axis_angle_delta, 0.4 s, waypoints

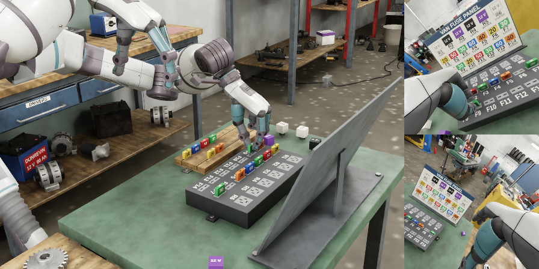R 652 69 365, 0 0 -100, 100 0 0, 119, tips 21 -14 152, 30 130 154, 6 130 155. L 686 414 80, 4 -2 -100, -100 -7 -4, 0, tips 21 -47 152, 24 -70 155, 9 -56 78. Base. Camera 1252 -545 620, -55 72 -42, 81 59 -5

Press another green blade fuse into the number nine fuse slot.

right position: 0.1 0.1 0.0
left position: 0.0 0.0 -0.7; rotation: 0.11 0.99 -0.10 0.1; thumb: 0.4 -2.0 -0.7; index: 0.4 2.1 -0.9; middle: 0.0 0.0 0.0
